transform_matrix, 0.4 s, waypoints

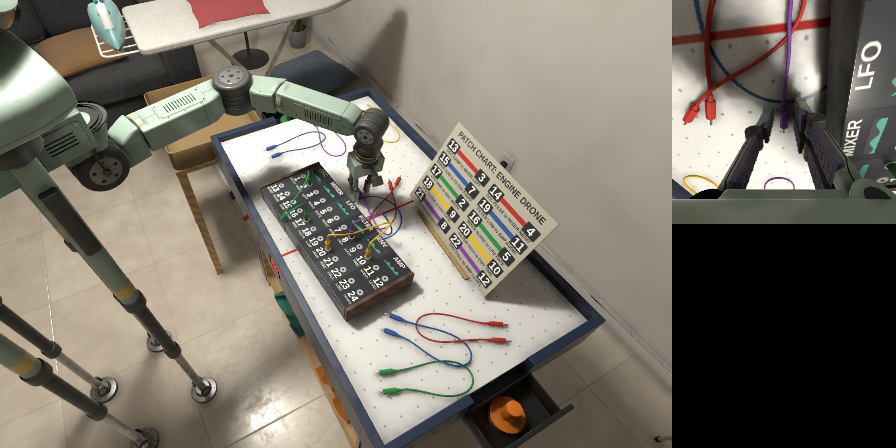R 724 -366 788, 7 12 -99, -89 45 0, 26. Base. Camera 54 -855 1660, 47 41 -78, 66 -75 0
matrix: -0.443 -0.894 0.066 0.724 -0.886 0.448 0.124 -0.366 -0.140 -0.004 -0.990 0.788; gripper: 0.026
base: 0.000 0.000 0.000

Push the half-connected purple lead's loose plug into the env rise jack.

matrix: -0.440 -0.895 0.069 0.725 -0.887 0.445 0.125 -0.366 -0.143 -0.006 -0.990 0.782
